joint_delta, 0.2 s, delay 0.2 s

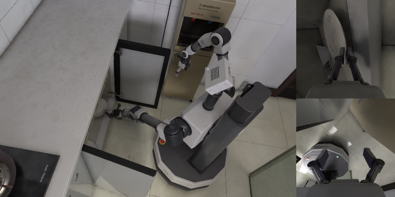R joints 155 -1 126 0 -29 0, 437 -247 525, -1 0 -100, 0 -100 0, 96. L joints 63 -1 33 37 29 -112, 739 289 91, 77 27 -58, -55 -19 -81, 5. Torso joints 165. Camera -174 810 1832, 37 -44 -82, -66 -74 10

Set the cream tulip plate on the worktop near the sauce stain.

R500500500500501500500 L504500507494506506495
